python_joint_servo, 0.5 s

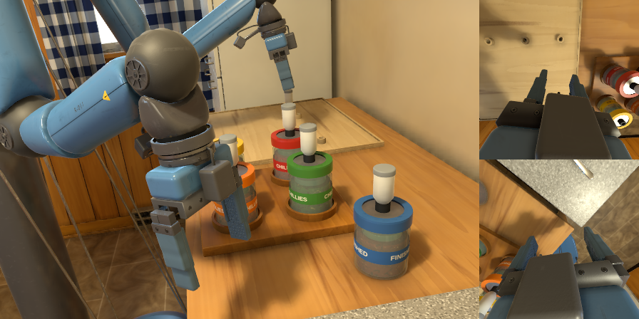R joints 37 -2 116 0 -106 0, 370 -431 125, 11 -8 -99, -60 -80 0, 94. L joints -4 16 104 1 -108 -2, 552 177 182, 21 -3 -98, -12 -99 1, 46. Torso joints 829. Base. Camera 416 -825 410, -1 92 -39, 99 -4 -10
right.servo_j([0.637, -0.033, 2.029, 0.000, -1.854, 0.005])
right.gripper.move(0.094)
left.servo_j([-0.074, 0.273, 1.821, 0.015, -1.886, -0.037])
left.gripper.move(0.046)
torso.move(0.829)
base.move(0.000, 0.000, 0.000)

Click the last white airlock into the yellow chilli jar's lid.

right.servo_j([0.636, -0.033, 2.028, -0.001, -1.854, 0.006])
left.servo_j([0.166, 0.288, 1.712, 0.014, -1.772, -0.059])
left.gripper.move(0.048)
